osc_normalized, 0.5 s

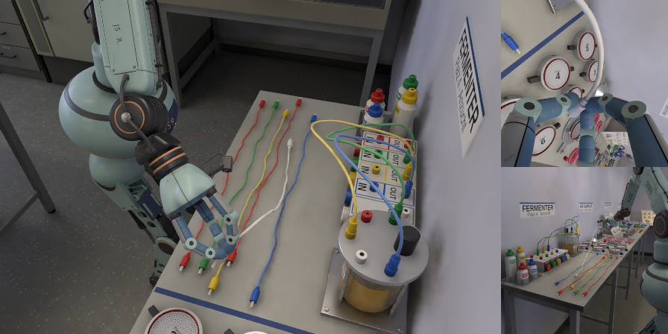R 441 -484 215, 68 -38 -63, 25 -68 69, 6, tips 0 -16 145, 7 6 142, -5 7 142. Base. Camera 602 -827 756, -23 69 -69, 95 31 -1

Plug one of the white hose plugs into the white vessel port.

[0.245, 0.042, 0.133, 0.408, -0.394, 0.057, 0.97, 0.000, 0.000, 0.000, 0.000, 0.000, 0.000, 0.000, 0.000, 0.000, 0.000, 0.000, 0.000]
